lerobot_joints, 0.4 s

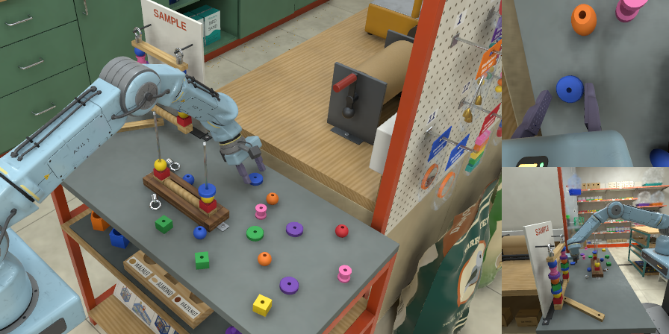R joints -3 67 1 67 -57 61 -81, 715 -54 24, 5 -50 -87, -100 -9 0, 54. Torso joints 576. Camera -66 -765 963, 57 51 -65, 68 -73 2
{"j1.pos": -3.2, "j2.pos": 67.2, "j3.pos": 1.0, "j4.pos": 67.3, "j5.pos": -56.9, "j6.pos": 60.9, "j7.pos": -80.7, "grip.pos": 75, "t1.pos": 576.4}

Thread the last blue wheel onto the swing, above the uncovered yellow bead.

{"j1.pos": -3.0, "j2.pos": 68.1, "j3.pos": 1.0, "j4.pos": 66.5, "j5.pos": -56.9, "j6.pos": 60.6, "j7.pos": -80.7, "grip.pos": 75, "t1.pos": 576.4}
